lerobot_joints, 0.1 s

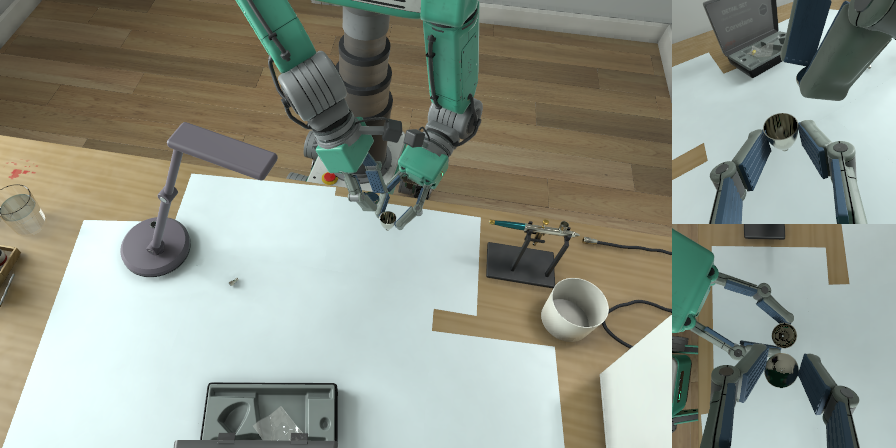R joints 124 -14 43 78 -11 -32 137, 506 158 153, 5 47 -88, 99 -11 0, 30. L joints 125 -15 0 135 -7 80 -172, 499 190 97, 89 -27 -38, -29 -96 1, 27. Torso joints 237. Base. Camera 1035 264 848, -54 -17 -82, -31 95 0
{"right_j1.pos": 124.4, "right_j2.pos": -13.8, "right_j3.pos": 42.8, "right_j4.pos": 78.0, "right_j5.pos": -11.1, "right_j6.pos": -31.8, "right_j7.pos": 136.9, "right_grip.pos": 25, "left_j1.pos": 124.8, "left_j2.pos": -14.9, "left_j3.pos": 0.4, "left_j4.pos": 134.9, "left_j5.pos": -7.2, "left_j6.pos": 79.9, "left_j7.pos": -172.0, "left_grip.pos": 24, "t1.pos": 237.1, "forward.pos": 0.0, "left.pos": 0.0, "turn_left.pos": 0.0}

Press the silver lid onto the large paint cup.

{"right_j1.pos": 124.3, "right_j2.pos": -13.8, "right_j3.pos": 42.8, "right_j4.pos": 77.9, "right_j5.pos": -11.1, "right_j6.pos": -31.9, "right_j7.pos": 136.9, "right_grip.pos": 22, "left_j1.pos": 117.1, "left_j2.pos": -13.0, "left_j3.pos": -0.5, "left_j4.pos": 131.0, "left_j5.pos": -8.8, "left_j6.pos": 83.3, "left_j7.pos": -171.4, "left_grip.pos": 0, "t1.pos": 236.8, "forward.pos": 0.0, "left.pos": 0.2, "turn_left.pos": 0.0}
